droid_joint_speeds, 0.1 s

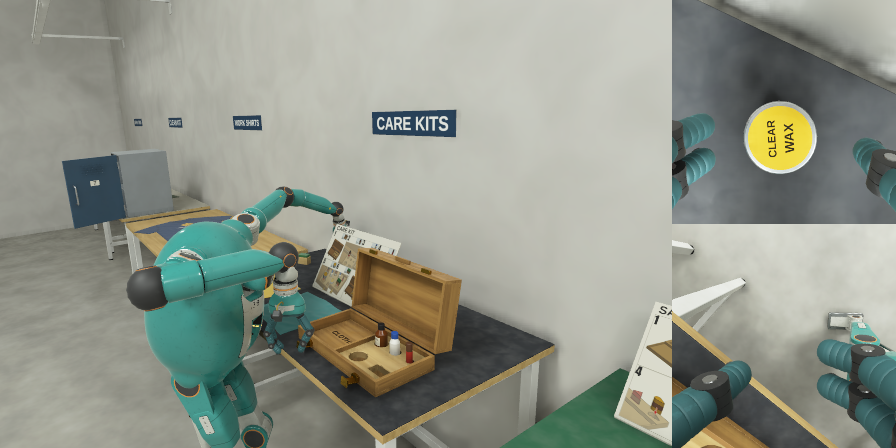R joints 80 98 -60 120 -73 91 42, 353 -359 203, 0 0 -100, -100 -1 0, 39, tips 0 -29 145, 12 28 147, -12 28 147. L joints 82 101 -116 55 -58 51 -62, 315 814 84, 12 27 -96, 91 -42 -1, 84, tips 0 51 146, 12 -49 147, -12 -50 147. Torso joints 484. Base. Camera 665 -1370 775, -17 95 -24, 99 17 -4

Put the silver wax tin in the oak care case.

[0.00, 0.00, 0.00, 0.00, 0.00, 0.00, -0.01, 0.68, 0.000, 0.000, 0.000, 0.000, 0.000, 0.000, 0.000, 0.000, 0.000, -0.33, -0.16, -0.01, -0.06, 0.29, -0.27, -0.09, 0.34, 0.000, 0.000, 0.000, 0.000, 0.000, 0.000, 0.000, 0.000, 0.000, 0.000, 0.000, 0.000, 0.00]
